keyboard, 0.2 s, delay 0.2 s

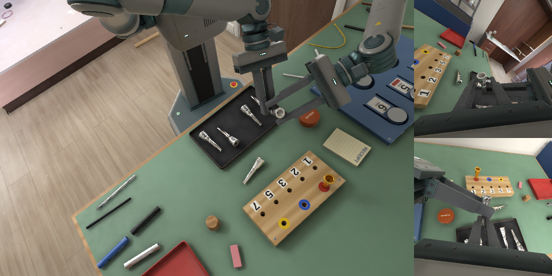R 66 614 425, 11 81 -57, -93 -12 -35, 10. L 82 590 395, -89 38 -26, -46 -67 59, 44. Camera 735, -15 86 49, 99 17 0

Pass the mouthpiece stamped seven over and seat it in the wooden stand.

R> x10 L> x44
